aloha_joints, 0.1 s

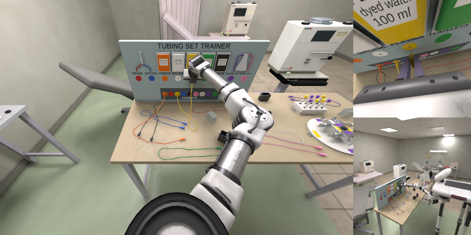R joints 45 93 -84 72 -111 60 34, 1001 -96 209, 67 -1 -74, -2 -100 0, 11. Torso joints 680. Base. Head 0 45. Camera 251 0 624, 71 0 -71, 0 -100 0
[0.785, 1.620, -1.461, 1.265, -1.935, 1.053, 0.585, 0.10, 0.680, 0.000, 0.000, 0.000, 0.001, 0.786]

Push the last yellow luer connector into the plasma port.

[0.772, 1.619, -1.461, 1.243, -1.932, 1.050, 0.574, 0.00, 0.680, 0.000, 0.000, 0.000, 0.003, 0.786]
